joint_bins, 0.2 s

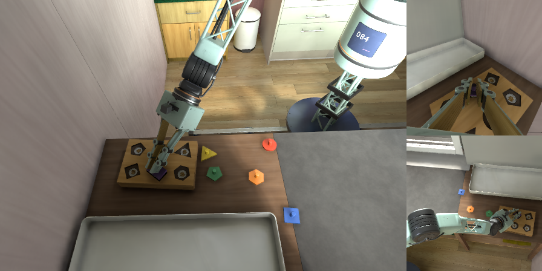R joints 9 68 80 130 22 41, 1176 -75 94, 73 18 -65, 15 -98 -11, 12. Torso joints 290. Base. Camera 1230 319 775, -31 -47 -83, -80 60 -4

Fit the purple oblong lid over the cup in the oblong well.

128 129 128 132 130 123 10 128 128 128 128
